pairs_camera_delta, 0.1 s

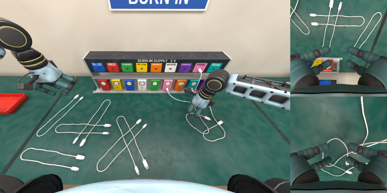R 264 76 540, -4 62 78, 57 -63 52, 34, tips 19 -25 110, 19 25 110, -19 25 110, -19 -25 110. L -345 -16 414, 0 64 77, -100 0 0, 33, tips 19 25 110, 19 -25 110, -19 -25 110, -19 25 110. Base. Head 0 50. Camera 521, 0 -64 -77

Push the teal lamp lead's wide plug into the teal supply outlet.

R: position x=-1 y=+0 z=+0 thumb thumb_x=+0 thumb_y=+0 thumb_z=+0 index index_x=+0 index_y=+0 index_z=+0 middle middle_x=+0 middle_y=+0 middle_z=+0 ring ring_x=+0 ring_y=+0 ring_z=+0 | L: position x=-1 y=+0 z=+0 grip=+1 thumb thumb_x=+0 thumb_y=+0 thumb_z=+0 index index_x=+0 index_y=+0 index_z=+0 middle middle_x=+0 middle_y=+0 middle_z=+0 ring ring_x=+0 ring_y=+0 ring_z=+0 | base forward=+0 left=-2 turn_left=+0.0 | head pan=-0.1 tilt=+0.0
